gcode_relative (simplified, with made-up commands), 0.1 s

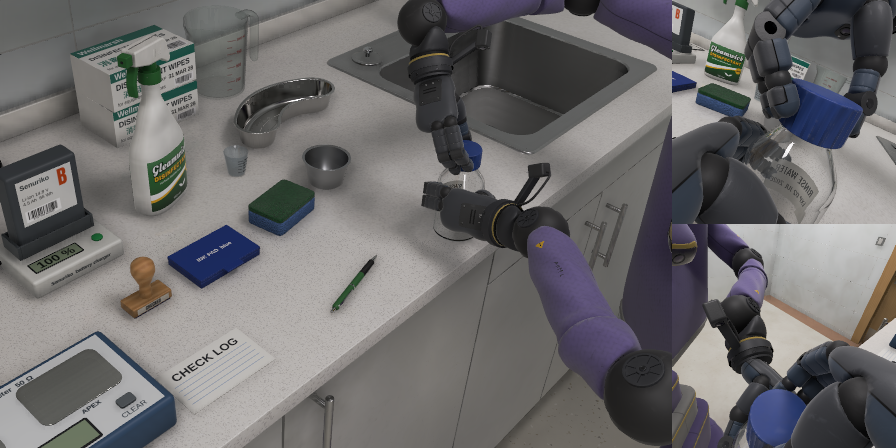R 418 -294 137, -45 14 -88, 32 95 -1, 38, tips 17 12 106, 26 66 107, 7 66 107. L 408 -299 60, -18 -87 -47, -98 20 1, 58, tips 18 -7 106, 26 -81 107, 7 -81 107. Camera 667 676 735, -6 -80 -60, -100 4 5

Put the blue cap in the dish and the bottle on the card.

T1 G91 G1 X0.4 Y0.4 Z0.7 A0.2 B0.0 C10.0 S23.3
T1 M100 (thumb) 0.5 1.4 -1.4
T1 M100 (index) 0.0 -1.1 -1.0
T1 M100 (middle) 0.0 -1.1 -0.5
T2 G91 G1 X0.0 Y0.0 Z0.0 A0.0 B-0.3 C-3.2 S43.6
